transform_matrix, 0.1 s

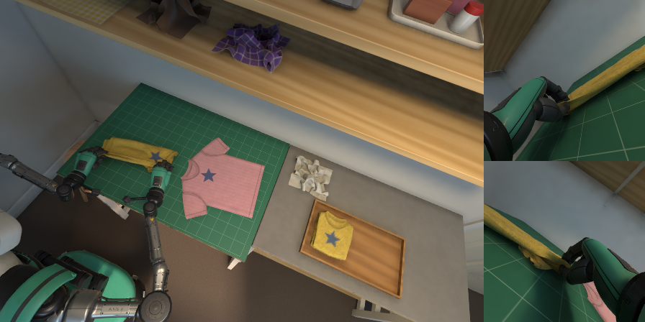R 677 -216 25, 68 22 -70, 66 21 72, 0, tips 16 46 121, 20 61 126, 4 60 125, -13 55 122, -27 57 109. L 616 46 25, 71 13 -70, -69 -13 -72, 0, tips 17 -47 121, 22 -61 126, 4 -58 125, -12 -52 122, -28 -54 109. Base. Camera 325 -625 1007, 48 9 -87, 39 -91 12
right matrix: -0.306 0.663 0.683 0.677 0.952 0.210 0.222 -0.216 0.004 0.718 -0.696 0.025; gripper: 0.000; thumb: 0.016 0.046 0.121; index: 0.020 0.061 0.126; middle: 0.004 0.060 0.125; ring: -0.013 0.055 0.122; little: -0.027 0.057 0.109
left matrix: 0.180 -0.686 0.705 0.616 -0.984 -0.129 0.126 0.046 0.005 -0.717 -0.698 0.025; gripper: 0.000; thumb: 0.017 -0.047 0.121; index: 0.022 -0.061 0.126; middle: 0.004 -0.058 0.125; ring: -0.012 -0.052 0.122; little: -0.028 -0.054 0.109
base: 0.000 0.000 0.000

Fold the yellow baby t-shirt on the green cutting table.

right matrix: -0.307 0.662 0.684 0.674 0.952 0.210 0.224 -0.216 0.005 0.719 -0.695 0.024; thumb: 0.018 0.061 0.114; index: 0.020 0.045 0.120; middle: 0.005 0.054 0.123; ring: -0.013 0.054 0.122; little: -0.027 0.056 0.109
left matrix: 0.180 -0.686 0.705 0.615 -0.984 -0.128 0.126 0.044 0.004 -0.716 -0.698 0.024; thumb: 0.018 -0.063 0.113; index: 0.021 -0.044 0.119; middle: 0.005 -0.051 0.122; ring: -0.012 -0.053 0.122; little: -0.028 -0.055 0.109
base: 0.000 0.000 0.001
